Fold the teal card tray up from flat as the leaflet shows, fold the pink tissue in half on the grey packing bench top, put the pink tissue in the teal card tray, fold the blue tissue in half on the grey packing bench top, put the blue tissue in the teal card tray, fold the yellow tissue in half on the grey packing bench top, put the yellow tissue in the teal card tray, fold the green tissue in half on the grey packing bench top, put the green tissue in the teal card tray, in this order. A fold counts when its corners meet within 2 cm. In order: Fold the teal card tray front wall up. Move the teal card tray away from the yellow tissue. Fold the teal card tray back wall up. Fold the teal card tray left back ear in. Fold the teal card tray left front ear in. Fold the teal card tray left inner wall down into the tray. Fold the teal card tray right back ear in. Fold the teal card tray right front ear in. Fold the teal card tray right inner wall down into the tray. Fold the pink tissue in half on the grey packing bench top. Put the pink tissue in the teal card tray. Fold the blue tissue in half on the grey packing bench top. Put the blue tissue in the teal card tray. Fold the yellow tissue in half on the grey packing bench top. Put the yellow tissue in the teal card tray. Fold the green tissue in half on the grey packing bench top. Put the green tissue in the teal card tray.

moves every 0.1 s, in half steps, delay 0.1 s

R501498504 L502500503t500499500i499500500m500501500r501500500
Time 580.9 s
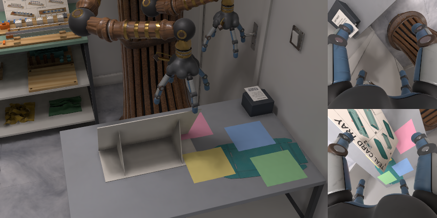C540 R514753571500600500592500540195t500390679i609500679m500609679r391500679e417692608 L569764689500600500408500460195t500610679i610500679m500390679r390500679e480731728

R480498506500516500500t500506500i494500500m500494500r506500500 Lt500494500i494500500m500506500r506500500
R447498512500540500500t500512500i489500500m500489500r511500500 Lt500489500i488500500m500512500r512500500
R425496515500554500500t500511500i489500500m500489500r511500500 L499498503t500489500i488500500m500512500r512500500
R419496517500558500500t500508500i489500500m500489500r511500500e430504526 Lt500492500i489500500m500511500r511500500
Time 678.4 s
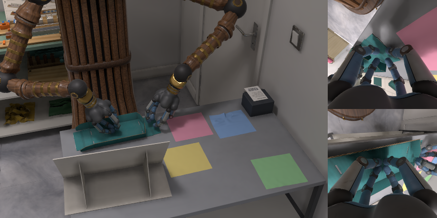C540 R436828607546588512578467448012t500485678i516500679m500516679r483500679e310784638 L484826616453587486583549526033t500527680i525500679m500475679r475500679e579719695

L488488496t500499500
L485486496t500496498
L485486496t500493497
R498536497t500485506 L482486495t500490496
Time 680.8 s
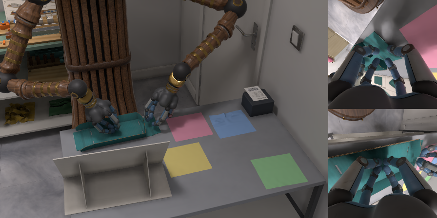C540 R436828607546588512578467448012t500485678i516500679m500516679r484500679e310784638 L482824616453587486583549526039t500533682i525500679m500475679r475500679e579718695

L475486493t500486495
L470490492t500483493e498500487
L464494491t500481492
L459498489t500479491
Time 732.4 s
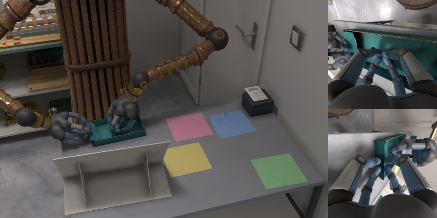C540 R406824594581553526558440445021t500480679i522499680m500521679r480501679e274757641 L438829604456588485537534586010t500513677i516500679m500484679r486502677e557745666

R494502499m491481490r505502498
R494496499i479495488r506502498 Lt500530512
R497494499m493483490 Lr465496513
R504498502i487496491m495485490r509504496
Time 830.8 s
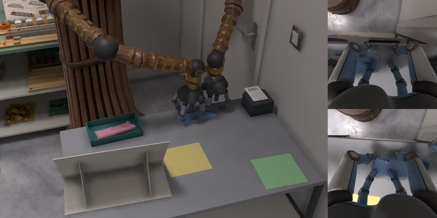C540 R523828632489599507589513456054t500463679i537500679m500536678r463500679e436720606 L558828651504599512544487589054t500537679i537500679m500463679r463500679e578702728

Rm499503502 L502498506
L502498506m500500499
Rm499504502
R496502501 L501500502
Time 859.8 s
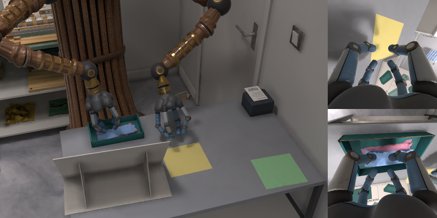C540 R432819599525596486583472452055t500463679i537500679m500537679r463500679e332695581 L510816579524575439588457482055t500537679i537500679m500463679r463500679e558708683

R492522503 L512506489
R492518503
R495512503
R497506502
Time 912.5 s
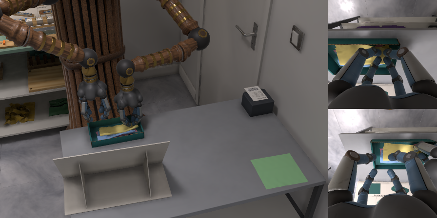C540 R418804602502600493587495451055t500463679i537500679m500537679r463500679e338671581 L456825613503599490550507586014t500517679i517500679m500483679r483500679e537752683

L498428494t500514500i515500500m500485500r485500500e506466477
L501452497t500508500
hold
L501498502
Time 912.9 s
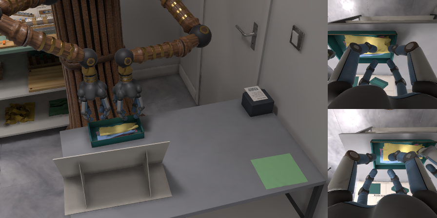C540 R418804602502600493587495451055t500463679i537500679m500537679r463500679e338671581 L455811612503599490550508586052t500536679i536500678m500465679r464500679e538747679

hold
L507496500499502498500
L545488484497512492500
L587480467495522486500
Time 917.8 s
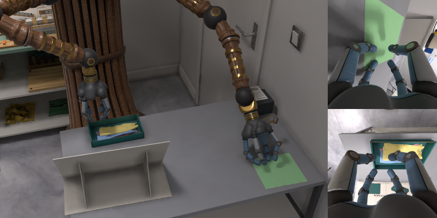C540 R419804602502600493587495451055t500463679i537500679m500537679r463500679e338671581 L604826551530571436586450486053t500537679i536501678m499465678r463500679e555725684

L475502517500488500500m502496501e502504506
L477502516500490500500e502508506
L479502515500490500500i504497501e499510503
L479502515501490502500m502495501e498510501
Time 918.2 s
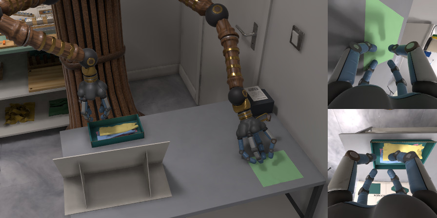C540 R418804602502600493587495451055t500463679i537500679m500537679r463500679e338671581 L599826554536571439586450492053t500537679i536501679m500464678r463500679e557724687

L479502515501490502500e497510502
L479502515500490500500i504496501e497512502
L476502514500490500500m502495502e496512501
L477502513500490500500e494512499
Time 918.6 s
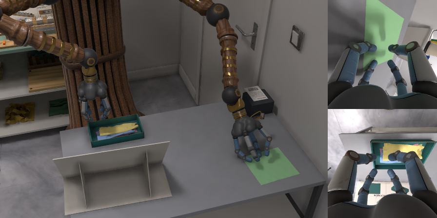C540 R418804602502600493587495451055t500463679i537500679m500537679r463500679e338671581 L596826557540571442587450499054t500537679i537501679m500463678r463500679e558725689

L477504513500490500500e494512495
L479504515500490500500
L480502514500490500500
L480504514498490501500
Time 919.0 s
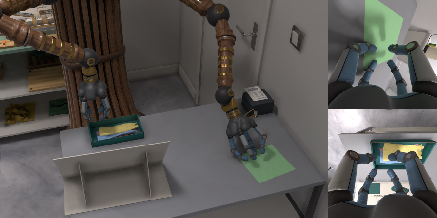C540 R418804602502600493587495451055t500463679i537500679m500537679r463500679e338671581 L591826560545571445586450505054t500537679i537500679m500463679r463500679e559726691

L479504515500490500500
L479504515500488500500
L479502512500488500500i504497501
L479502512500490500500m503495502
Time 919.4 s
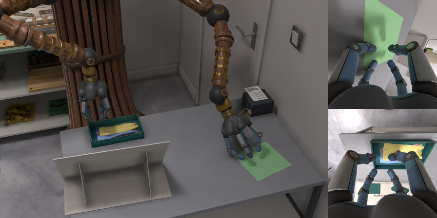C540 R418804602502600493587495451055t500463679i537500679m500537679r463500679e338671581 L588826562549570448586450512055t500537679i537500679m500463679r463500679e559727691

L479502512500490500500
L480502514500490500500
L480504514500490500500i504498501
L480504514501490502500
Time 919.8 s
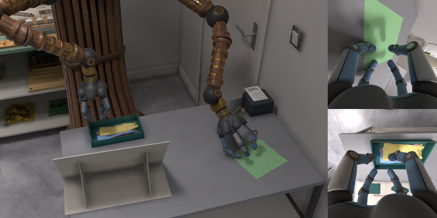C540 R418804602502600493587495451055t500463679i537500679m500537679r463500679e338671581 L584825565553570452584450519055t500537679i537499679m500462679r463500679e558728691

L480504514501490502500m503496501
L480504514500490500500
L479504515500490500500
L480504514500490500500i504498501
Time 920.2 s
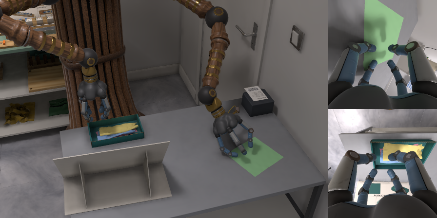C540 R418804602502600493587495451055t500463679i537500679m500537679r463500679e338671581 L580825567556571456583450525055t500537679i537500679m500463679r463500679e557730691

L480502514500492500500e491502487
L479502515500492500500
L480502516500492500500
L481504518500494500500i503498501
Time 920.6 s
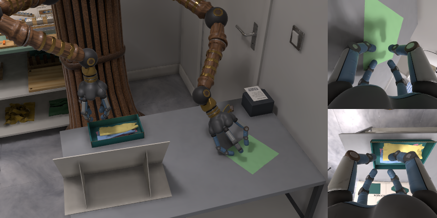C540 R418804602502600493587495451055t500463679i537500679m500537679r463500679e338671581 L577825569558571459581450529055t500537679i538500679m501463679r463500679e557730690

L480504516500494500500m502496501
L480504516
L481504518503496501500
L479504519i503498502m502496501
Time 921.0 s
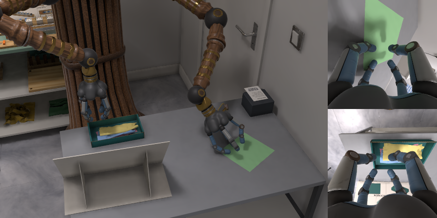C540 R418804602502600493587495451055t500463679i537500679m500537679r463500679e338671581 L573825572560570462580450534055t500537679i538500679m500463679r463500679e557731691

L479502519500496500500
L479502519
L480504521
L479504522
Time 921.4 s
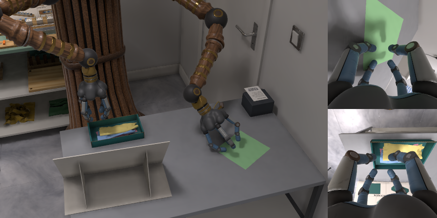C540 R418804602502600493587495451055t500463679i537500679m500537679r463500679e338671581 L569825576561570464579450535055t500537679i537500679m500462679r463500679e557732692

L479504522
L478504520
L479504522i504498501e500502500
L477504523
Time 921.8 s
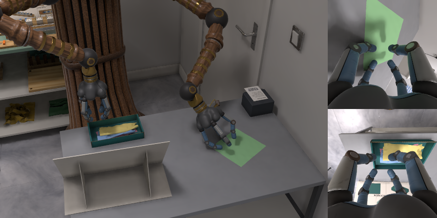C540 R418804602502600493587495451055t500463679i537500679m500537679r463500679e338671581 L564825580561570463579450535055t500537679i537500679m500462679r463500679e558733694

L479502522
L479502522
L479504522
L479504522
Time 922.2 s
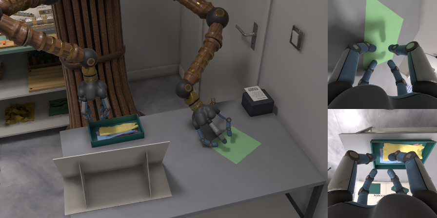C540 R418804602502600493587495451055t500463679i537500679m500537679r463500679e338671581 L560825584561571463579450535055t500537679i537500679m500462679r463500679e559733696

L477504523i504498501m502497502
L479504522i504498500
L478502520
L479502522
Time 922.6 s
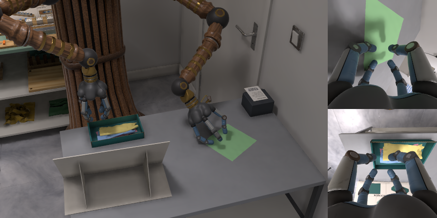C540 R418804602502600493587495451055t500463679i537500679m500537679r463500679e338671581 L556826588561570463579450535055t500537679i537500679m500463679r463500679e560734697

L480502521500502500500
L487502513
Li504499502m503496501
hold
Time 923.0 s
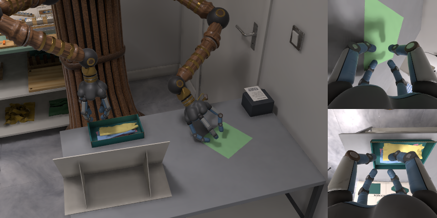C540 R418804602502600493587495451055t500463679i537500679m500537679r463500679e338671581 L552825592560570463579450535055t500537679i538500678m499463679r463500679e560734699

hold
L491502511
L484502519e498500497
L479504522m503496500
L479504522i503498501
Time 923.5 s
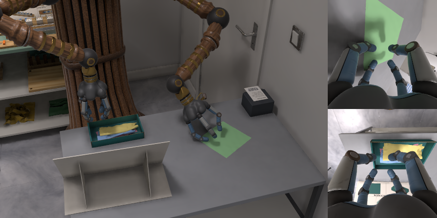C540 R418804602502600493587495451055t500463679i537500679m500537679r463500679e338671581 L551826593560571463579450535055t500537679i538500679m500463679r463500679e561734699

L479502522
L479502522
L479502522i503497502
L479502522
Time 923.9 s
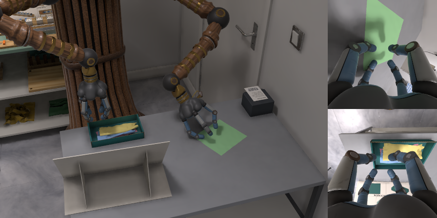C540 R418804602502600493587495451055t500463679i537500679m500537679r463500679e338671581 L546826597560570463579450535055t500537679i537500679m500462678r463500679e561735701

L479502522500502500500
L479504522m502497502
L479504522503502501500i504497501
L479504522503504501500
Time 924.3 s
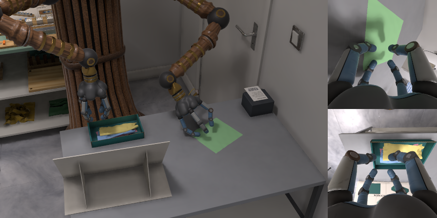C540 R418804602502600493587495451055t500463679i537500679m500537679r463500679e338671581 L542825601560570462580450534056t500537679i537500679m501462678r463500679e561736702

L479502522500504500500
L480502524500504500500i505498501
L480504524500504500500
L483504524500504500500i505498500e502498503
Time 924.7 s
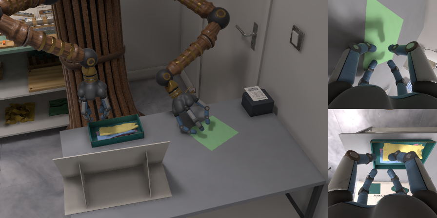C540 R418804602502600493587495451055t500463679i537500679m500537679r463500679e338671581 L538825605559571461581450532055t500537679i537499679m500463679r463500679e562737704

L483504524500506500500
L483502524500506500500
L481502525501506502500
L483502524503508501500
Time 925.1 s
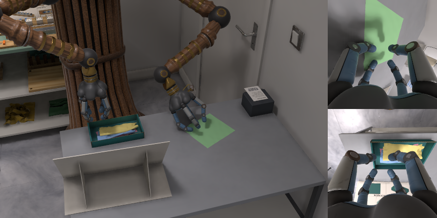C540 R418804602502600493587495451055t500463679i537500679m500537679r463500679e338671581 L533826610557570458582450528055t500537679i537500678m500463679r463500679e563736706

L483502524502508499500i505499502
L483502524500508500500m503496501
L483502524500510500500i504499502
L484504526500510500500
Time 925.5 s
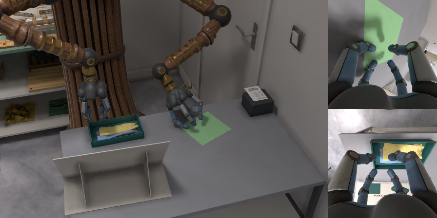C540 R418804602502600493587495451055t500463679i537500679m500537679r463500679e338671581 L530826614555571456583450524054t500537679i538500678m500463679r463500679e564735708

L484504526500508500500
L483502524500508500500
L483502524500510500500
L484502526501510502500i503497502
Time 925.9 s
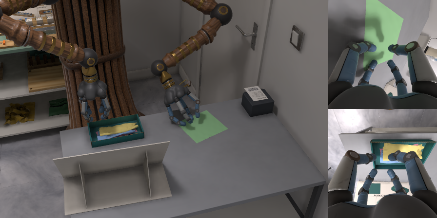C540 R418804602502600493587495451055t500463679i537500679m500537679r463500679e338671581 L526826619552570451585450517054t500537679i538501679m500463679r463500679e566734711

L485502525501508502500
L483504524500508500500
L483504524500510500500
L485502525500510500500
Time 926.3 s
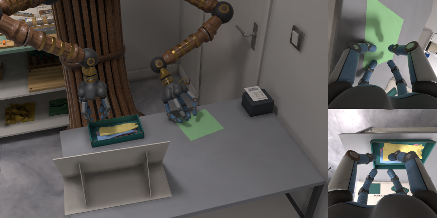C540 R418804602502600493587495451055t500463679i537500679m500537679r463500679e338671581 L522826624548571448586450512055t500537679i537500679m500463679r463500679e567733713

L485502525500508500500
L484502523500508500500
L483504524500510500500i504497501m502496501
L485504525500510500500
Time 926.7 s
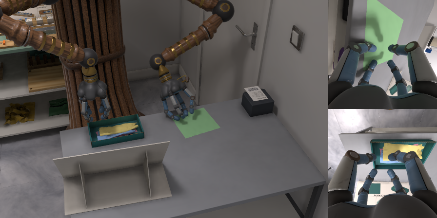C540 R418804602502600493587495451055t500463679i537500679m500537679r463500679e338671581 L519825628545570445586450506055t500537679i537500679m500463679r463500679e568732716

L484502526503508501500i505497501
L483502524503508501500m502495501
L484502523500510500500i505498501e504490502
L485502525500510500500
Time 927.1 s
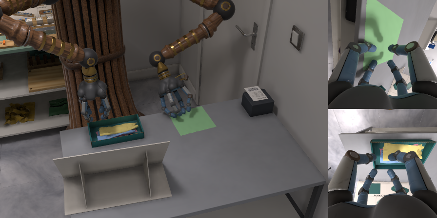C540 R418804602502600493587495451055t500463679i537500679m500537679r463500679e338671581 L516826633541571442587450500055t500537679i537500679m500463679r463500679e569731717

L485502525500508500500
L485504525500508500500m502496502
L484504523500510500500
L484502523500510500500
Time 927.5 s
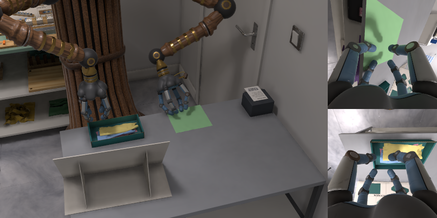C540 R418804602502600493587495451055t500463679i537500679m500537679r463500679e338671581 L513826637537571439586450494055t500537679i537500679m500462678r463500679e570729719

L488502518501506502500i505497501
L492502513501504502500
hold
Li504497501
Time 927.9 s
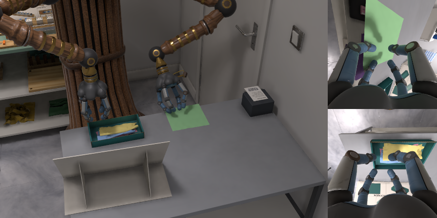C540 R418804602502600493587495451055t500463679i537500679m500537679r463500679e338671581 L510825640533571438586450489055t500537679i538500679m500462679r463500679e571728720

hold
hold
R544502528503500501500e551516487 L499492503i503497501
R587506556505500504500e604534475 L502480506501496502500
R608510569506500505500e629544477 L516468509507472514500i500500501m501500500
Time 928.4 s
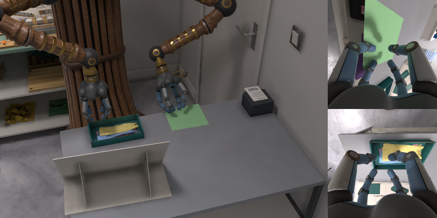C540 R422804604502600494587495450055t500463679i537500679m500537679r463500679e342672580 L510825641533571438586450489057t500537679i540498679m501461680r463500679e571727720

R607510567505502504500e626542486 L532466515518446529500i498502500m499503499
R604510567507500503500e620546495 L541474521522432536500i497502499m498503499
R603512565507500503500e618544502 L546484524522430536500
R602514564506500501500e616544510 L550494527522430536500m499501499
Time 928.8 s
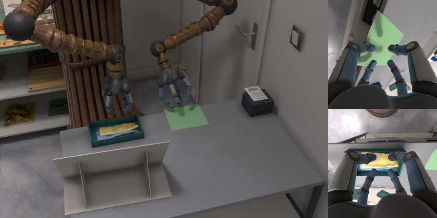C540 R445807619498600499586501450055t500463679i537500679m500537679r463500679e369681577 L516819644537583458593466515056t500537679i539499680m501461680r463500679e573728727

R602516561506500501500e615544518 L554500526522430536500i499501500
R604520560507502503500e608546523 L554504526522432536500m500501500
R603522558507502503500e605550530 L551506525524432535500
R602526556506500501500e603548536 L554506526524432535500
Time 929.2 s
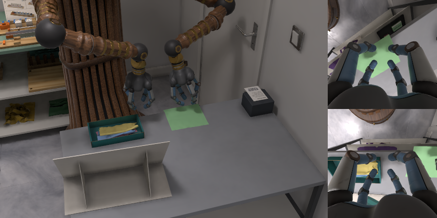C540 R468810632495600503586506449055t500463679i537500679m500537679r463500679e395690580 L527820651525596490580485558055t500537679i537500679m500462679r463500679e572735738

R602530554506500501500 L549506525520436532500
R601538547506500501500 L529504514512460521500
R592542539504502502500e583552550 L509500506
R555528523
